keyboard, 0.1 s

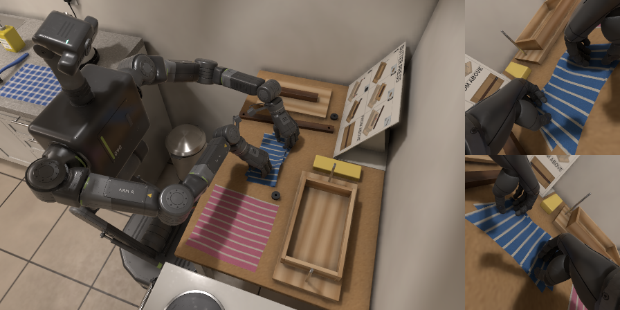R 31 1030 672, 0 100 0, 98 0 -19, 21, tips 15 29 124, 21 65 125, 4 65 125, -13 66 122, -28 68 109. L 133 1030 788, 0 100 0, -62 0 79, 23, tips 15 -28 124, 21 -66 125, 4 -65 125, -12 -66 121, -28 -68 109. Base. Camera 1045, -5 81 58, 100 6 0

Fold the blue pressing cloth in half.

R> w3 e1 z2 thumb 1 -1 1 middle 0 1 1 L> d4 s1 e1 x1
